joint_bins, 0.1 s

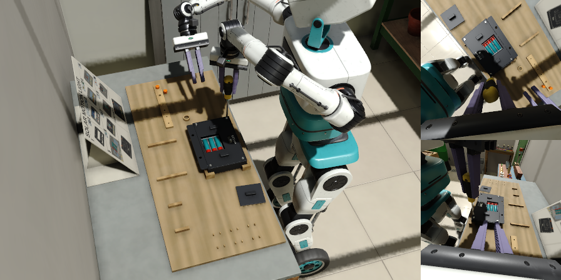R joints 77 68 -74 102 -49 72 -67, 427 -178 1048, -6 76 -64, 100 8 0, 20. L joints 131 -3 -108 94 -48 72 149, 336 -80 1076, 0 0 -100, 91 -41 0, 33. Torso joints 393. Base. Camera 665 1165 2312, -13 -63 -76, -98 20 0

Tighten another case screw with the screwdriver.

128 128 128 128 128 128 128 40 127 128 127 128 127 127 128 1 128 128 128 128
